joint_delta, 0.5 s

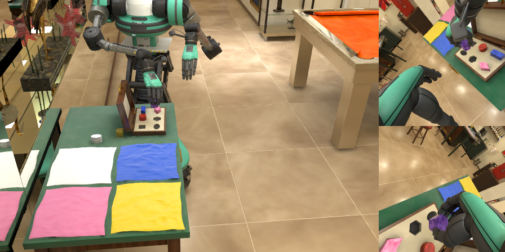R joints 73 -2 -82 68 42 -60 33, 538 173 931, 10 -8 -99, 76 64 2, 30, tips 15 25 124, 21 70 126, 4 70 125, -12 65 122, -27 67 110. L joints -7 35 19 144 37 -96 17, 363 300 1006, 0 0 -100, -100 0 0, 96, tips 15 12 123, 21 -106 124, 4 -106 125, -13 -107 122, -28 -104 102. Torso joints 315. Base. Camera 2133 555 1806, -84 -11 -53, -13 99 0

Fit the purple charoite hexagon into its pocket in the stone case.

R462478432453465572549485t501516496i499490498m500495499r500500500l500500500 L499500500500499501500500
